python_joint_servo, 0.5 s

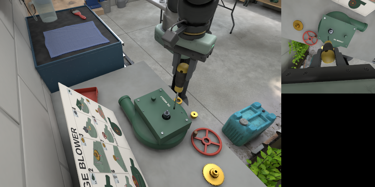R joints -52 41 1 60 0 79 30, 427 505 324, -1 0 -100, 38 -92 -1, 32. Torso joints 583. Camera 704 757 629, -32 -59 -74, -87 50 -2
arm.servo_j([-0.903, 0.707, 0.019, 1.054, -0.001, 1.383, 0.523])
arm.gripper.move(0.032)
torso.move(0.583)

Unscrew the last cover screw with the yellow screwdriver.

arm.servo_j([-0.938, 0.636, -0.230, 1.171, 0.147, 1.349, 1.346])
arm.gripper.move(0.022)
